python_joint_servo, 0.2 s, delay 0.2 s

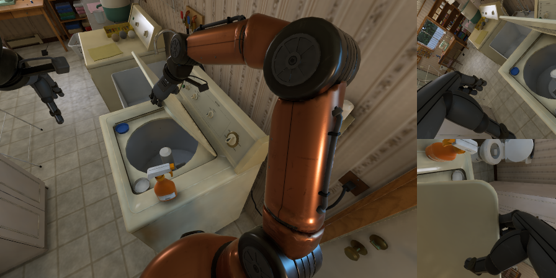R joints 2 23 7 93 -1 39 -110, 562 -161 360, 57 -24 -78, -5 94 -33, 52, tips 13 7 104, 18 72 105, 3 72 105, -10 72 102. L joints -22 10 3 95 -39 53 36, 488 105 491, 0 0 -100, -100 0 0, 81, tips 13 10 103, 18 -89 104, 3 -89 105, -11 -90 102. Torso joints 329. Camera 48 -36 763, 55 -30 -78, -48 -88 0
right.servo_j([0.032, 0.400, 0.119, 1.627, -0.014, 0.674, -1.917])
right.gripper.move(0.052)
right.move_thumb(0.013, 0.007, 0.104)
right.move_index(0.018, 0.072, 0.105)
right.move_middle(0.003, 0.072, 0.105)
right.move_ring(-0.010, 0.072, 0.102)
left.servo_j([-0.388, 0.169, 0.046, 1.651, -0.688, 0.926, 0.626])
left.gripper.move(0.081)
left.move_thumb(0.013, 0.010, 0.103)
left.move_index(0.018, -0.089, 0.104)
left.move_middle(0.003, -0.089, 0.105)
left.move_ring(-0.011, -0.090, 0.102)
torso.move(0.329)

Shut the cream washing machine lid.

right.servo_j([-0.205, 0.569, 0.024, 1.621, -0.219, 0.606, -1.692])
right.gripper.move(0.050)
right.move_thumb(0.012, 0.008, 0.104)
right.move_index(0.018, 0.070, 0.105)
right.move_middle(0.003, 0.071, 0.106)
right.move_ring(-0.010, 0.071, 0.102)
left.servo_j([-0.389, 0.170, 0.046, 1.650, -0.688, 0.926, 0.627])
